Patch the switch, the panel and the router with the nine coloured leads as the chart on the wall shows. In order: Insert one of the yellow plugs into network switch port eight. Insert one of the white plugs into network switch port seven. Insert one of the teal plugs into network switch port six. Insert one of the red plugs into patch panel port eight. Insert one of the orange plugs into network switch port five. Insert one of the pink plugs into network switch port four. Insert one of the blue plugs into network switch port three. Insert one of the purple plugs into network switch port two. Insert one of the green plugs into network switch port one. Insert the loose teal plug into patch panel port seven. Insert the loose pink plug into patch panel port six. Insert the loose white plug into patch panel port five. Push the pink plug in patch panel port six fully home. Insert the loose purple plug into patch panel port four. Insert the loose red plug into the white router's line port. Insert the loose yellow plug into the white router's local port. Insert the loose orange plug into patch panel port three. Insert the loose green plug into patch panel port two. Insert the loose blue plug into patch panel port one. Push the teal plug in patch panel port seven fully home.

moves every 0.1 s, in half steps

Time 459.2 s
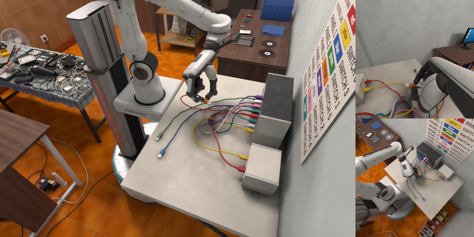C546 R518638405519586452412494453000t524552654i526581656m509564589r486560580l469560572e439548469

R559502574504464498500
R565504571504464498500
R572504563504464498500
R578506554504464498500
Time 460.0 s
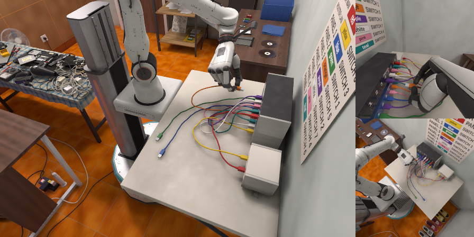C546 R553642424537587467442494419000t524552654i526581656m509564589r486560580l469560572e450548467

R577508479501490497500
R563508479501494497500
R547506482501496497500
R529502486t502513493i502489495r500501499
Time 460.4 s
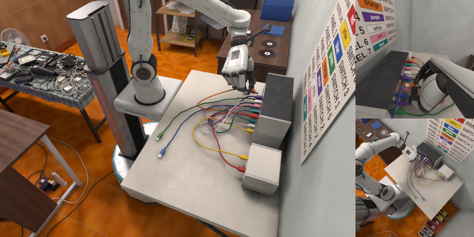C546 R565643421539587469445495417000t524552654i526581656m509564589r486560580l469560572e461548468

R513500490
hold
R499500498
hold
hold
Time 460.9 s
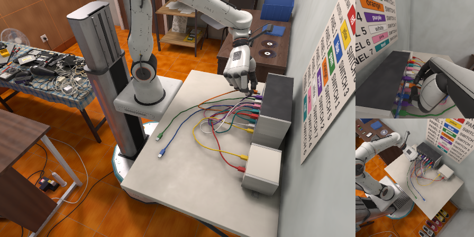C546 R567643420540586469445495417000t524552654i526581656m509564589r486561579l469560572e463549467

R499498498
hold
hold
R502498499501502502500
R506496499502506504500
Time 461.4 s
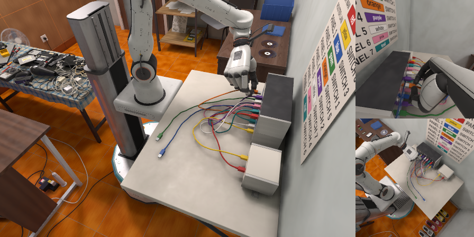C546 R568643420539587469445495417000t524552654i526581656m509564589r486561579l469560572e463549467

R508498498
R505498497
hold
hold
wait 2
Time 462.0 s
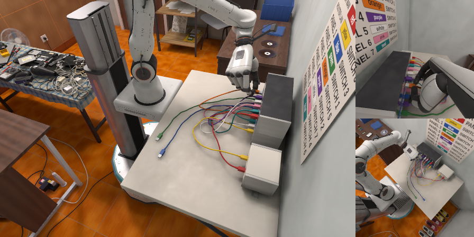C546 R569643420537587469443495418000t524552654i526581656m509564589r486561579l469560572e466549467

R499500498
R501500497
hold
R501498497
R503498496
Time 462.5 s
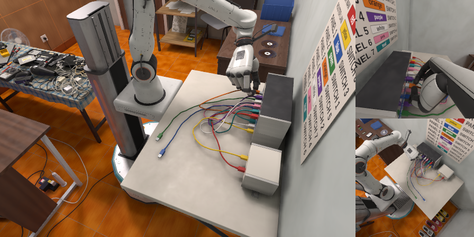C546 R569643419537587469443495418000t524552654i526581656m509564589r486561579l469560572e466549467

R503498496
R503498496
R503498496
R504498498
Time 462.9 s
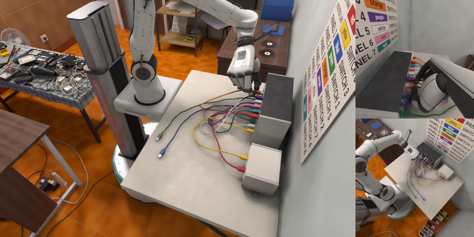C546 R570643419537587469443495418000t524552654i526582656m509564589r486561579l469560572e467549467

R505500497
R505500496
R506498495
R507498497499500498500
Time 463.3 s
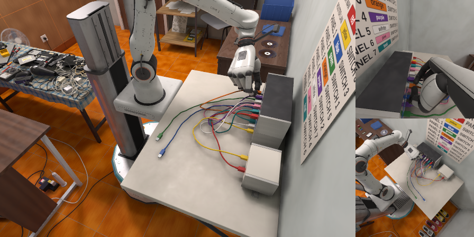C546 R571643419537587469443495418000t524552654i526582656m509564589r486561579l469560572e468550467

hold
R503500496
hold
hold
R501500497t503510496i502491496
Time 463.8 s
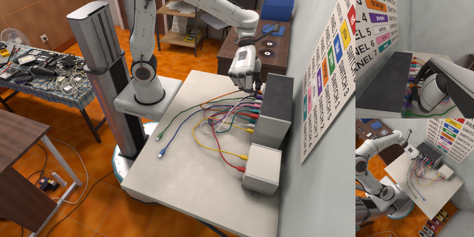C546 R571643418538587468443495418000t524552654i526582656m509564589r486561579l469560572e468550467

R497500499t501503499i501497499
R493500499t500499500i500501500
R489502501t499498500
R486504502i499502500
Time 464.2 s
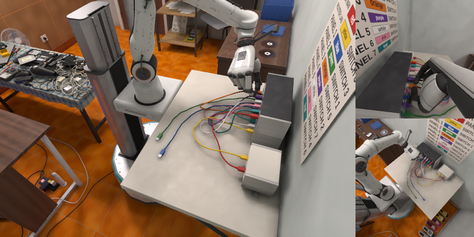C546 R570643418538587468443495418002t524550654i526582657m509564589r486561579l469560572e467549467

R484504503t500498500i500503500
R486502502i499502500
R486502502i500502500m500498507r500499502l500500503
Ri499502500m500497510r500497508l501497507
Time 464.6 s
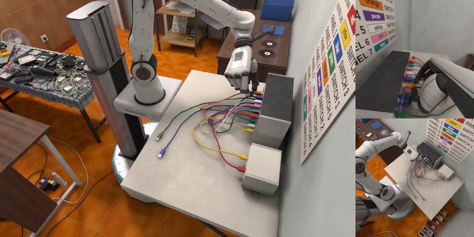C546 R568644419538587468443495418004t524549654i526584656m509564589r486561579l469560572e465549467

Rm500498511r500498506l502495507
Rm500500505r499501507l501497507
Rm500500503r500499506l500501504
Rm500500503r500499507l500501504
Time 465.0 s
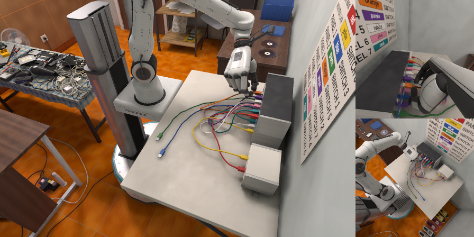C546 R567644419538587468443495418004t524548654i525586656m509561600r486559589l469556582e465549467

Rr500498505
R497500499i500501501m500500503
Rm500501503l501499501
hold
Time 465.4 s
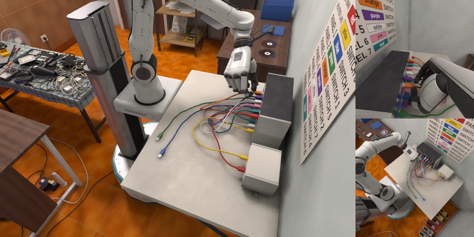C546 R567644419538587468443495418004t524548654i525586657m509561604r486557593l469556584e465549467

hold
R496500497t500505500i500495500
R496504497
R497506499i500495500
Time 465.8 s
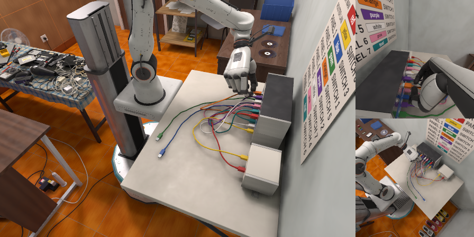C546 R567645419538587468443495418000t524552654i525582657m509562605r486557594l470556584e465549467

Rt501503500i501495500
R502498499i501495500
R505496497t501503500i501494499
R507494497t500503500i500494499
